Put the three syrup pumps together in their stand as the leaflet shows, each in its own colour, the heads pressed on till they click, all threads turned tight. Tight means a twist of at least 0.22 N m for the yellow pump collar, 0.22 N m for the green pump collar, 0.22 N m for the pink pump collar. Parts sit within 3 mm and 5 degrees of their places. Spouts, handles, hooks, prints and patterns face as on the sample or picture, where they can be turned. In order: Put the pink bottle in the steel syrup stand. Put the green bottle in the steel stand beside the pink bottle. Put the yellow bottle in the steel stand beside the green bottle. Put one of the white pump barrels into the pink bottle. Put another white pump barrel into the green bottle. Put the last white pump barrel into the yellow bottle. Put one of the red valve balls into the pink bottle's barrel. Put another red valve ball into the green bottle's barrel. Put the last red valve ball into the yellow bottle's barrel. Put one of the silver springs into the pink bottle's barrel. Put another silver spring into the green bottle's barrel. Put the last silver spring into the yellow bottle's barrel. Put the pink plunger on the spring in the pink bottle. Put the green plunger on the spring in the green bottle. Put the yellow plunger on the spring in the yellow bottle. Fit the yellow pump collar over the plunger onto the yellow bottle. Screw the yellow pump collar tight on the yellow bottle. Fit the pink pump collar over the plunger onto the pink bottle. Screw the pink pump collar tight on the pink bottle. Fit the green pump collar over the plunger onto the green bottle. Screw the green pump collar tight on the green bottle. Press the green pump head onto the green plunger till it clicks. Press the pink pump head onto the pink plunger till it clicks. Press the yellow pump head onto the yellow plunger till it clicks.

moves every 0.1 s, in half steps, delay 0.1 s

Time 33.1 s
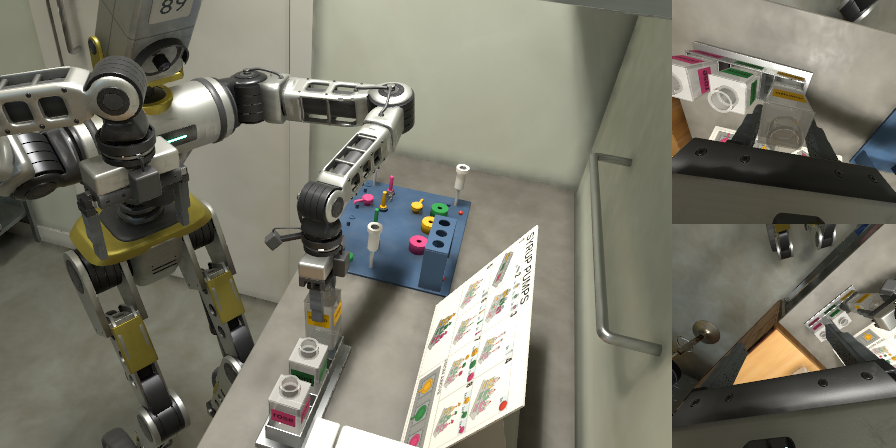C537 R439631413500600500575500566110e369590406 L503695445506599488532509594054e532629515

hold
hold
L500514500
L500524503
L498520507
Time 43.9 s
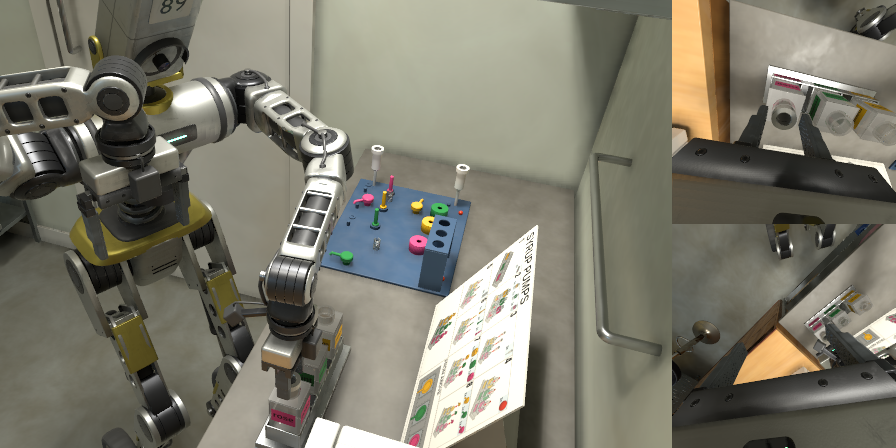C537 R439631413500600500575500566110e369590406 L490695404500600500532500595044e502633474

L501472504
L504450516500498500500
L512446550500496500503e550456541
L521456585500494500500e578454569
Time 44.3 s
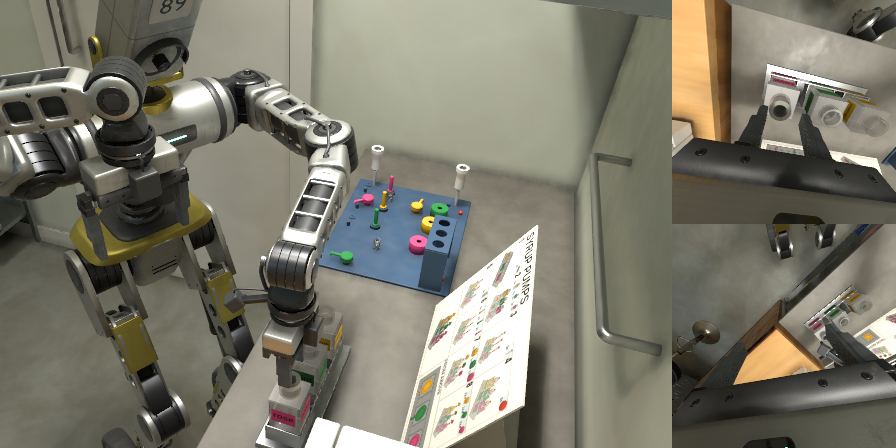C537 R439631412500600500575500566110e369589406 L491688406500600500531500595045e503630476

L529476611500492500500e590466594
L531496622500492500500e586480604
L531506628501492501500e574490606
L531508628501492501500e564494613
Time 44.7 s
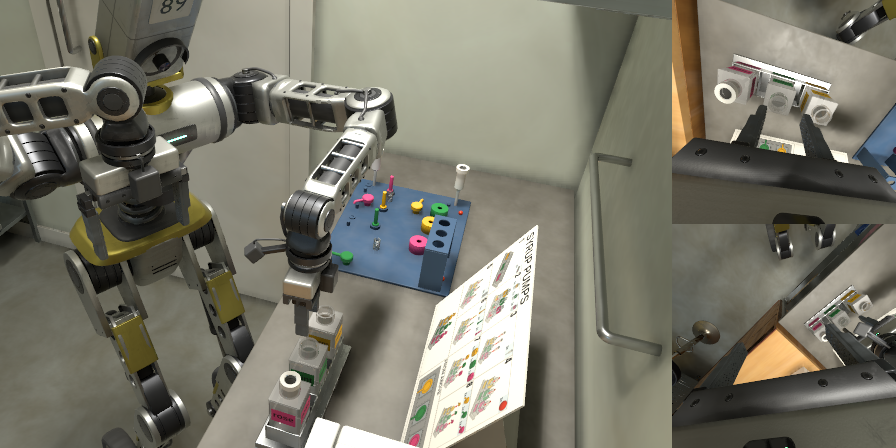C537 R439631413500600500575500566110e369590406 L497684430501600499526501597047e521622494

L531508628501492501500e553498616
L531508628503492500500e543502620
L531508628503492500500e531506622
L531508628501492501500e520508631
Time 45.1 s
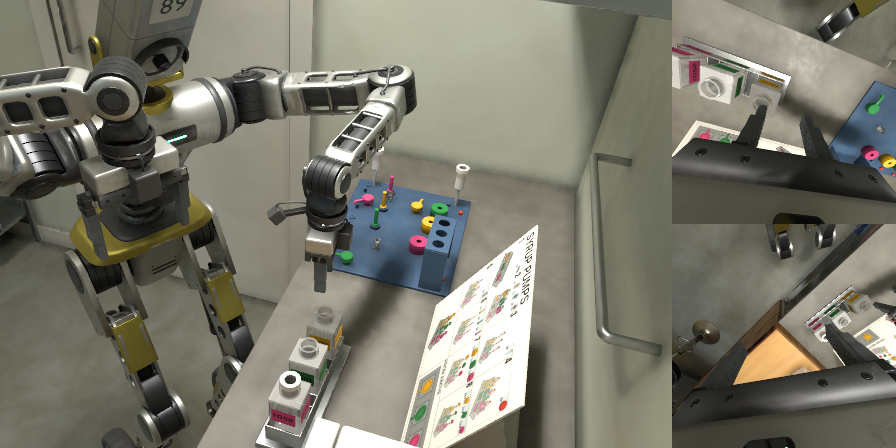C537 R439631413500600500575500566110e369590406 L503685457501600499520501598047e532622519

L531508628501490501500
L531508628503490500500
L533508627503492500500
L533508627503492500500
